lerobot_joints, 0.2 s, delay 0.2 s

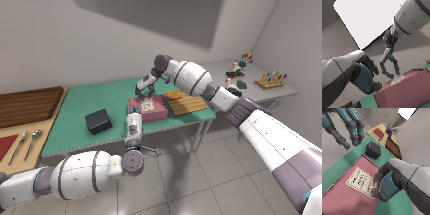R joints 84 25 -58 78 83 -72 -54, 808 3 118, 14 0 -99, -5 100 -1, 21, tips 21 38 153, 31 83 156, 6 78 155. L joints 67 42 -88 127 -53 -88 95, 634 57 145, 87 1 -50, -50 -5 -87, 26, tips 22 -35 154, 30 -82 155, 6 -81 155. Torso joints 473. Base. Head -8 46. Camera 201 -10 636, 69 -10 -72, -14 -99 0
{"right_j1.pos": 84.4, "right_j2.pos": 24.8, "right_j3.pos": -58.0, "right_j4.pos": 78.2, "right_j5.pos": 83.4, "right_j6.pos": -72.1, "right_j7.pos": -54.2, "right_grip.pos": 18, "right_thumb_x.pos": 21.2, "right_thumb_y.pos": 38.5, "right_thumb_z.pos": 152.8, "right_index_x.pos": 30.5, "right_index_y.pos": 82.7, "right_index_z.pos": 155.6, "right_middle_x.pos": 5.8, "right_middle_y.pos": 77.8, "right_middle_z.pos": 154.6, "left_j1.pos": 67.1, "left_j2.pos": 42.0, "left_j3.pos": -88.3, "left_j4.pos": 126.8, "left_j5.pos": -52.7, "left_j6.pos": -88.3, "left_j7.pos": 95.2, "left_grip.pos": 22, "left_thumb_x.pos": 21.9, "left_thumb_y.pos": -35.0, "left_thumb_z.pos": 153.6, "left_index_x.pos": 30.0, "left_index_y.pos": -81.5, "left_index_z.pos": 154.6, "left_middle_x.pos": 6.0, "left_middle_y.pos": -81.4, "left_middle_z.pos": 154.9, "t1.pos": 473.3, "forward.pos": 0.0, "left.pos": 0.0, "turn_left.pos": 0.0, "pan.pos": -8.0, "tilt.pos": 45.8}

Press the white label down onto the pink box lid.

{"right_j1.pos": 82.2, "right_j2.pos": 27.1, "right_j3.pos": -58.3, "right_j4.pos": 83.5, "right_j5.pos": 82.3, "right_j6.pos": -71.2, "right_j7.pos": -51.5, "right_grip.pos": 16, "right_thumb_x.pos": 21.1, "right_thumb_y.pos": 38.4, "right_thumb_z.pos": 152.8, "right_index_x.pos": 29.5, "right_index_y.pos": 78.1, "right_index_z.pos": 155.1, "right_middle_x.pos": 5.7, "right_middle_y.pos": 77.6, "right_middle_z.pos": 153.9, "left_j1.pos": 67.5, "left_j2.pos": 47.2, "left_j3.pos": -89.0, "left_j4.pos": 131.2, "left_j5.pos": -50.7, "left_j6.pos": -85.3, "left_j7.pos": 94.3, "left_grip.pos": 22, "left_thumb_x.pos": 21.7, "left_thumb_y.pos": -34.6, "left_thumb_z.pos": 153.7, "left_index_x.pos": 29.9, "left_index_y.pos": -81.6, "left_index_z.pos": 154.6, "left_middle_x.pos": 6.0, "left_middle_y.pos": -80.9, "left_middle_z.pos": 154.9, "t1.pos": 473.2, "forward.pos": 0.1, "left.pos": -0.2, "turn_left.pos": 0.0, "pan.pos": -7.9, "tilt.pos": 45.8}
